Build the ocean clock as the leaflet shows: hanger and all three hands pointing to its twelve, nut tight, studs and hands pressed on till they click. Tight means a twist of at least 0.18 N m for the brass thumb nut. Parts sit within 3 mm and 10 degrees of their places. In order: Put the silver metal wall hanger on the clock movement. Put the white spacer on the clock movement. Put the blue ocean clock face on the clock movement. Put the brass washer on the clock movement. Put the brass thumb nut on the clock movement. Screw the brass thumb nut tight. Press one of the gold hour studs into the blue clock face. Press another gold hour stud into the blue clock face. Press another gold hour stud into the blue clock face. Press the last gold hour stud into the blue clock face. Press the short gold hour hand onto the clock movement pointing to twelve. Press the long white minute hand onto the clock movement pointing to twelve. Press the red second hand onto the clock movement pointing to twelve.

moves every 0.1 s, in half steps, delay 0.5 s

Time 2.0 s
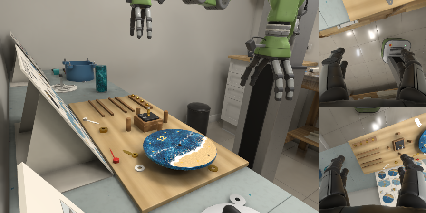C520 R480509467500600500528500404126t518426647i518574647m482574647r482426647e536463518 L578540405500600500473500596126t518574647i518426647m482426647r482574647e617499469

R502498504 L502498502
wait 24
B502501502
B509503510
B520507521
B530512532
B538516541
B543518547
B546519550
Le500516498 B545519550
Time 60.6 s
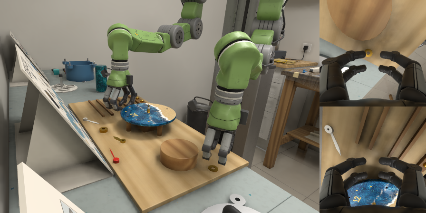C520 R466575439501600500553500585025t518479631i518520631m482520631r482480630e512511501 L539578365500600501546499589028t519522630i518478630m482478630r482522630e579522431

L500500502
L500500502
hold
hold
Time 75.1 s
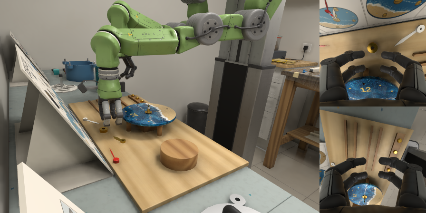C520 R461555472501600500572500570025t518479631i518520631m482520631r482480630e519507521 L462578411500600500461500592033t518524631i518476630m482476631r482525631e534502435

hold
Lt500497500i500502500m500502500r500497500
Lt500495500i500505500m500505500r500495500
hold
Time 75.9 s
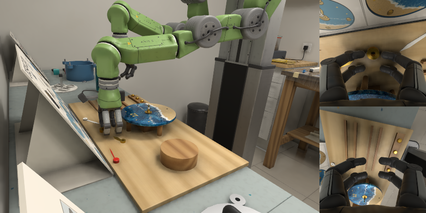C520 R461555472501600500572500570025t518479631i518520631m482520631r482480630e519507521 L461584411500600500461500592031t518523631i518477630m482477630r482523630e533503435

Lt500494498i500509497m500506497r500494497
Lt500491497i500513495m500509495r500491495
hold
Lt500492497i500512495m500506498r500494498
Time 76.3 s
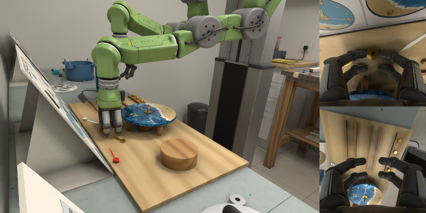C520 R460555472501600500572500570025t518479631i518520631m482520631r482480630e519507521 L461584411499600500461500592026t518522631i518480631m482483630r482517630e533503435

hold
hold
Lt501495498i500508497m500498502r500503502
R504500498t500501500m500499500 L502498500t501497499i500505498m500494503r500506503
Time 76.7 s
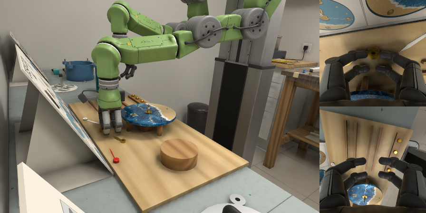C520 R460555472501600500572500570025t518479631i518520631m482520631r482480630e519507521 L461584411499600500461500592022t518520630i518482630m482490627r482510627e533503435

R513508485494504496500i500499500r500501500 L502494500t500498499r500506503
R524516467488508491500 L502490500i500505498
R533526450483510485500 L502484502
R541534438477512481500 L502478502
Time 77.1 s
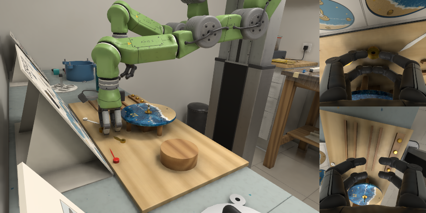C520 R460555472501600500572500570025t518479631i518520631m482520631r482480630e519507521 L461584411499600500461500592021t518519631i518482631m482493626r482507626e533503435

R546538432475516481500 L504464500
R546538430473516481500 L506444502t501496498
R544534436473514483500 L520424509500494500500i500506497m500501499r500499499
R539528446477512487500 L537414516500490500500t500495498i500508497m500503499r500497499e537488514
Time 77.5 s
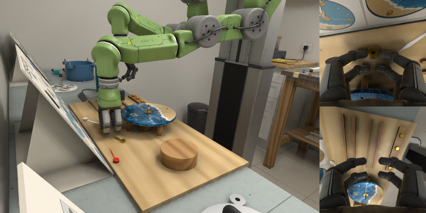C520 R465559465507599492575500566023t518480631i518520630m482519631r482480630e518511520 L461583411499600500461500592022t518520631i518482631m482487629r482513629e533503435

R530520460482508491500 L565426528500484498500t500494497i500509496m500504498r500496498e559500521
R521514473488506495500e504516500 L584448537500480498500t500493497i500510495m500504498r500496498
R513506487e500516500 L596472541500478498500i500511495m500504498r500496498
R504502496 L600492543502478498500t500493497
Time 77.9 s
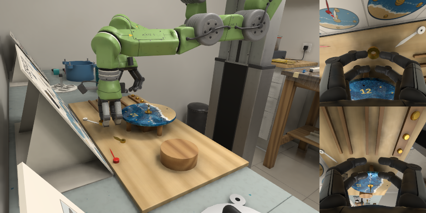C520 R475567450520594473582499558023t518480631i518519630m482519631r482481630e519519519 L463571412499600500460500591022t519520631i518482631m482487629r482513629e537500436

R500498500498500500500e498500500 L592504541502478498500m500501500e583524529
Re498500500 L582510537502480496500t500494497i500509496m500499501r500501500
L565510528502486496500t500495498i500508497m500498502r500502501
L543508518t500496498i500507497m500497502r500503502
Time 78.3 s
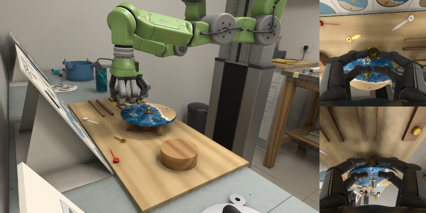C520 R480571443523591465584500554023t518480631i518519630m482519631r482481630e520523519 L479559419498600499447500585021t519519631i518482631m482492627r482509627e554501443

L523506511500498498500i501506498m500496502r500504502
L508502504500498498500t500497499i501505498m500496501r500504502
hold
Li501505498
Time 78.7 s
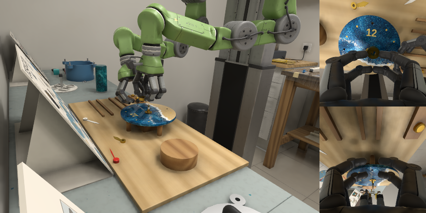C520 R479571443523590464584500554023t518480631i518519630m482519631r482481630e520523519 L495560426498600499437499578021t519519631i518482631m482492627r482508627e572505448

Li501505498
hold
hold
Li501505498
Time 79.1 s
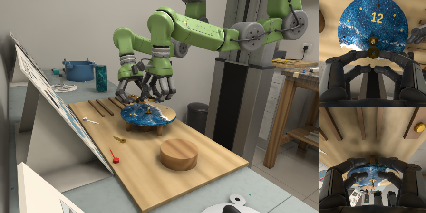C520 R479571443523590464584500554023t518480631i518519630m482519631r482481630e520523519 L499561428499600499435500576022t519520631i518482631m482488629r482512629e574505449

Li501505498
Li501506498m500501500
Lt499496498i501506497r500499499
Li501506497
Lt500496498i501506497
Li501505498
Li501505498
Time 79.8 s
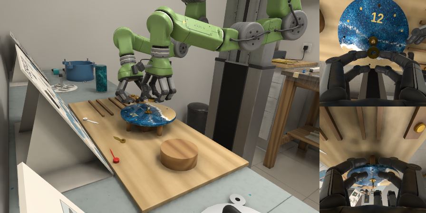C520 R479571443523590464584500554023t518480631i518519630m482519631r482481630e520523519 L499561428499600500435500576022t519520631i518482631m482487629r482513629e574505449

Li501506498
Li501506497
Li501506497
Li502506497
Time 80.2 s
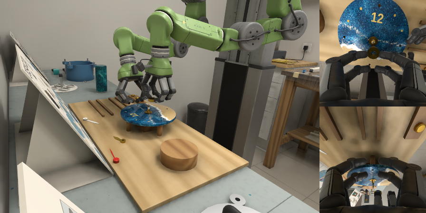C520 R479571443523590464584500554023t518480631i518519630m482519631r482481630e520523519 L499561428499600500435500576022t519520631i518482631m482488629r482512629e574505449

R502500500 Li502505498
R500506500 L498500498i502505498
R498512500 L494502496i502505498
R500512502e498500498 L494502494500502500500i502506497e490512495
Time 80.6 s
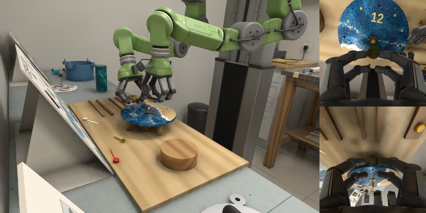C520 R479571443523590464584500554023t518480631i518519630m482519631r482481630e520523519 L499561428499600500435500576022t519520631i518482631m482488629r482512629e574505449

R500510502e500496500 L494500494i502506497e490516495
Re500498500 L494498494i502506497e490512495
R502504502 L494502496i502505498
L496510498i502505498
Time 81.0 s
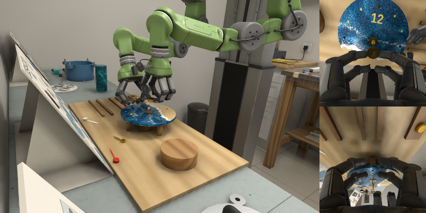C520 R479572443523590464584500554023t518480631i518519630m482519631r482481630e520523519 L498562427499600500435500576022t519520631i518482631m482488629r482512629e573505449

Rm500501501r500500501 L500516500i502505498
L500516500i502506498
L502516500i502506498
L502512500i502506497
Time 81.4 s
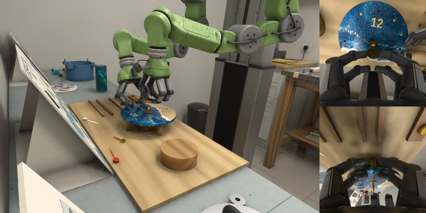C520 R479573443523590464584500554023t518480631i518519630m482519630r482481630e520523519 L497563426499600500436500577022t519520631i518482631m482488629r482512629e571508448

Rr500499501 L502510502i502506497
L500506502i502506497
L500504500i502505498
L500502500i502505498
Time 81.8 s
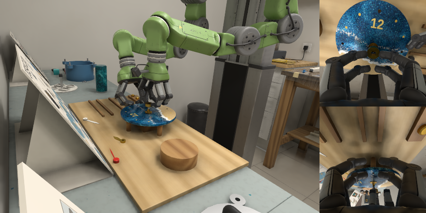C520 R479573443523590464584500554023t518480631i518519630m482519630r482481630e520523519 L497566425499600500436500577022t519520631i518482631m482488629r482512629e571509448

L502504502i502506498
L502510502i503506498
L502512500i503506497
R502504502502500500500m500501502r500498502 L502506500i503506497
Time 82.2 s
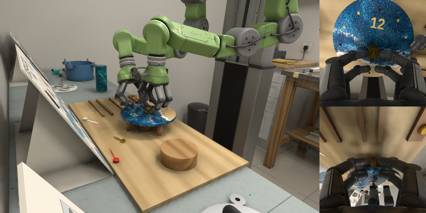C520 R479573443523590464584500554023t518480631i518519630m482519630r482481630e520523519 L497568425499600500436500577022t519520631i518482631m482488629r482512629e571510448

Li502506497
Li503505498
Li503505498
Li503505498
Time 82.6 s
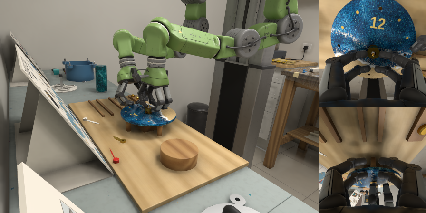C520 R479573443523590464584500554023t518480631i518519630m482519630r482481630e520523519 L497570426499600500436500577022t519520631i518482631m482488629r482512629e571511448

Li503506498
Rm500502501 L502500500500506500500i502505498
L502500496500530500500i502505498m500499500r500501500
L504500492500560498500i502505498
L505500488500586498500t500497499i502505498r500501501
L505502484500602500500i502505498
L501500482500610500500t500496498i502507497m500501499r500499499
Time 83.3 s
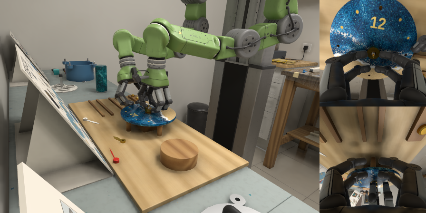C520 R479573443523590464584500554023t518480631i518519630m482519631r482481631e520523519 L497570426499600500437500578022t519520631i518482631m482488629r482512629e571511448

Rm500502502r500497502 L497500482500612500500i502508497m500502499r500497499
L493500484500612500500t500495498i502508497m500503499
L489500485498610500500i502509496m500503499r500497499
L487500489498610500500i502509496
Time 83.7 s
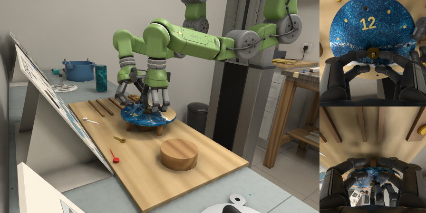C520 R479573443523590464584500554023t518480631i518519630m482519630r482481631e520523519 L498570423500600500492500600022t519519631i518482631m482487629r482513629e571513447

L484500491500610500500i502508497
L482500495500612500500i502508497m500499500r500501500
L482500499498612500500t500496498i502507498
Rr500496501 L482500503498612500500t500497498i502506498m500498501r500502501
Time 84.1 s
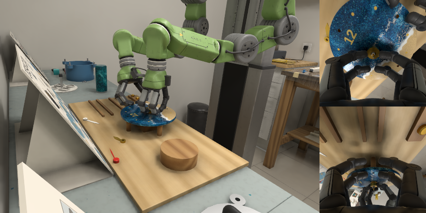C520 R479573443523590464584500554023t518480631i518519630m482519631r482481631e520523519 L496570419500600500561500579021t519519631i518482631m482489628r482511628e568516445

L484500507500610500500i502505498m500498501r500502501
L485500511500610500500t500498499i502505498m500498501r500502501
L487500515498612500500i502505498
L491500518498612500500t500497499i502506498
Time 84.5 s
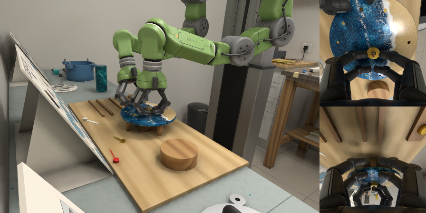C520 R479573443523590464584500554023t518480631i518519630m482519631r482481631e520523519 L492570417500600500600500497021t519519631i518482631m482490628r482510628e564518444

Rr500498502 L493500518500610500500i502507498m500501500r500499500
L497500520500610500500t500496498i502508497m500502499r500498499
Rm500503502r500499502 L503500520500612500500t500495498i502508497
L507500518500610500500i502507497
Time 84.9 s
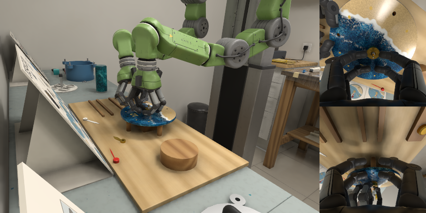C520 R479573443523590464584500554023t518480631i518519630m482519631r482479630e520523519 L489570419500600500572500431022t519519630i518482631m482488629r482512629e561520444

L509500519500610500500i503507497
Rr500499501 L513500517500610500500i503507497
Rm500502501 L515500513500610500500i503507497
L518500509500612500500t499496498i503506497r500501500
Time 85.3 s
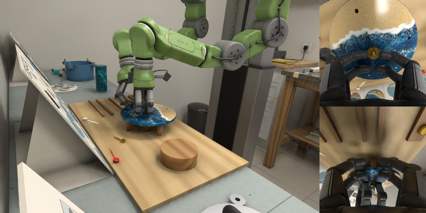C520 R479573443523590464584500554023t518480631i518519630m482519631r482479631e520523519 L487570423500600500485500401021t519520630i518482630m482489628r482511628e560522445

L520500505500612500500i503506498m500499501r500501501
Rr500500501 L520500503500610500500i503506498
L520500499500608500500t500497499i503506498
L518500497500594500500i503506498
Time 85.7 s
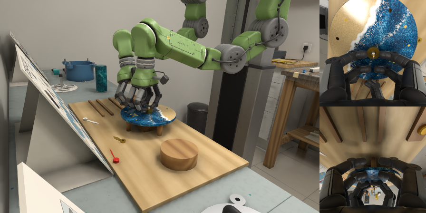C520 R479573443523590464584500554023t518480631i518519630m482520631r482480631e520523519 L489570427500600500423500436021t519519631i518482630m482490628r482511628e562526446

L512500495500574500500i503506498
L508500496500542498500i503506498m500499500r500501500
Rr500500501 L504500500500514498500i502505498
L500500500500502500500t500497499i502505499m500498501
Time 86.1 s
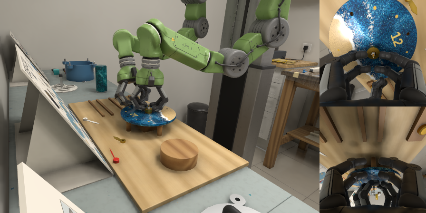C520 R479573443523590464584500554023t518480631i518519630m482520631r482480631e520523519 L493570428499600499401500515021t518519630i518482631m482489628r482511629e566529447

Li502504499r500501501
Li502505499
Rr500501501e500514500 Lt500498499i501504498r500501500e498498500
Lt500499500i500501500m500501500r500500499
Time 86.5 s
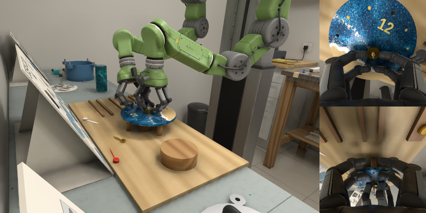C520 R479573443523590464584500554023t518480631i518519630m482520631r482480631e520523519 L495570427500600499418500557021t518519631i518482631m482488629r482512629e566530447

Lt500501500i500499500m500500499
Rm500501501 Lt500501500i500499500m500499500r500501500
Lt500502500i500498500m500497500r500502500
Lt500503500i500498500m500496500r500503500
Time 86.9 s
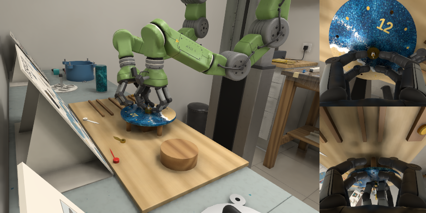C520 R479573443523590464584500554023t518480631i518519630m482520631r482480631e520524519 L495570427499600499418500557022t518519631i518482631m482487629r482513629e567530447

Lt500505500i500494500m500492501r500508501
Lt500503500i500495500m500492501r500509502
Rr500501500 Li500498500m500493501
Rr500501500
Rr500501500 Lr500502500
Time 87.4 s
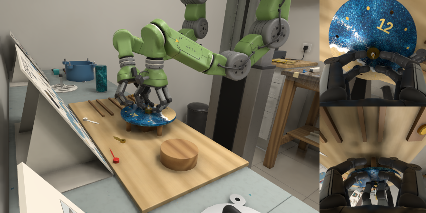C520 R479573443523590464584500554023t518480631i518519630m482520631r482481631e519525519 L495570427500600499418500557026t518521631i518480631m482486629r482514629e566530447

Rr500500501 Lt500499499
Lr500501500
Rm500500501 Lt500499500
Rr500499500
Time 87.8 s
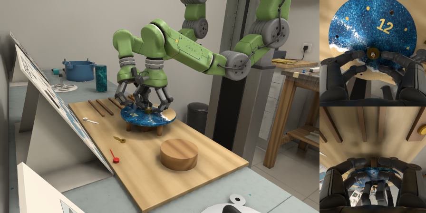C520 R479573443523591464584500554023t518480631i518519630m482520631r482481631e520525519 L495570427500600500418500557033t518525631i518476631m482477630r482523631e566530447

hold
L502500502500496500500
L496498502500470500500
Rr500500501 L490498501500440500500
L486498501500416500500
L486500501500400500500
L484498499500394502500
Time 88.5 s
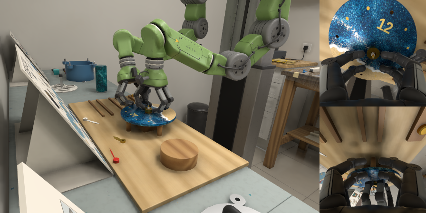C520 R479573443523591464584500554023t518480631i518519630m482519630r482480630e520525519 L495570427500600500415500553032t518524631i518476631m482476630r482524630e567530447

Rm500501501 L484498497500392502500
L486498493500392500500
Rm500501502 L488500491500390500500e490488495
L491500489500390502500e492492494
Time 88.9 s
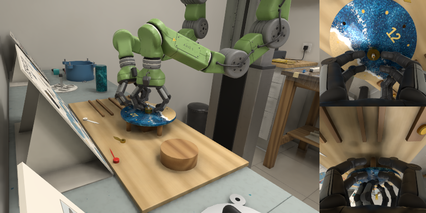C520 R479573443523591464584500554023t518480631i518519630m482519630r482481630e520525519 L492570427500600500400500500032t518524631i518476631m482476630r482524630e564527447

L493498486500392502500
L497498484500392500500
L501500486500392500500
L503498486500392502500
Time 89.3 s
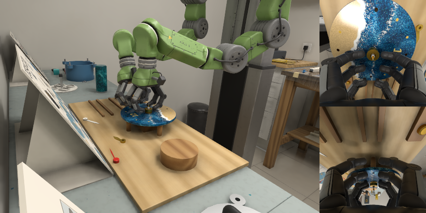C520 R479573443523591464584500554023t518480631i518519630m482519630r482481630e520525519 L489570425500600500441500420032t518524631i518476631m482476630r482524630e562523446

L507498484500392502500
L511500487500392500500
Rm500502501 L513500489500392500500
L515500491500392500500e508492498
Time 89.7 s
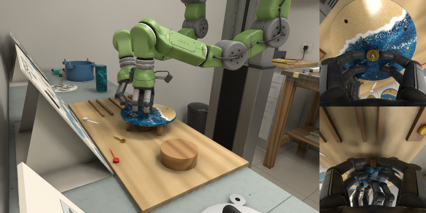C520 R479573443523590464584500554023t518480631i518519630m482519631r482481631e520525519 L488570422500600500509500400032t518524631i518476631m482476630r482524630e561520445

L514498493500392500500e510496499
Rr500499501e500500500 L516498497500392500500e514490501
L518498501500392500500
L518500505500392500500
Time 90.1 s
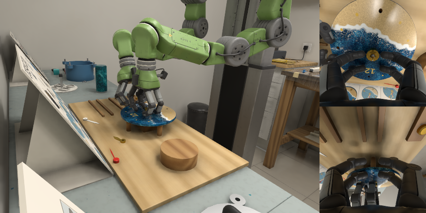C520 R479573443523590464584500554023t518480631i518519630m482519631r482481631e520525519 L490570419500600500585500447032t518524631i518476631m482476630r482524630e562517444

L518500509500392502500
L515500511500392500500
L511500513500392500500
L509498515500392500500
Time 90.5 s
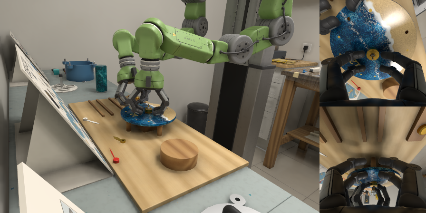C520 R479573443523590464584500554023t518480631i518519630m482520630r482481630e519524519 L494570418500600500596500526032t518524631i518476631m482476630r482524630e565515444

Rm500501502 L507498516500392500500e508490506
L503498516500390502500e506504504
Re500506500 L501500516500390500500e502500504
L497500516502392500500e498500502
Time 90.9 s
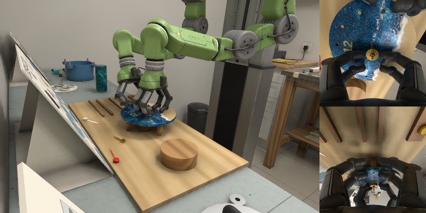C520 R479573443523591464584500554023t518480631i518519630m482520630r482481630e519524519 L496570420500600500546500589032t518524631i518476631m482476630r482524630e569511446

L493498516500394500500e496500502
L491500514500408500500e494494502
L491498510500428500500t500497500i500503499m500502500r500497500
Rr500498501 L498500506500458500500t500495500i500506499m500505500r500495500
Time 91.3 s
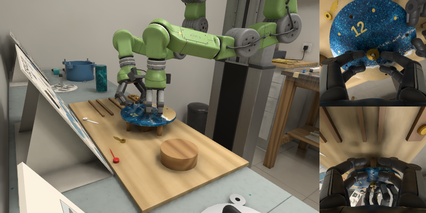C520 R479573443523591464584500554023t518480631i518519630m482519631r482481631e519525519 L497570424500600500466500594032t518524631i518476631m482476630r482524630e570510447

L502500502
Lt500497500i500505500m500505500r500495500
Lt500502500i500499500m500505500r500496500
Rm500502501 Lt500497497i500508496m500507497r500493497
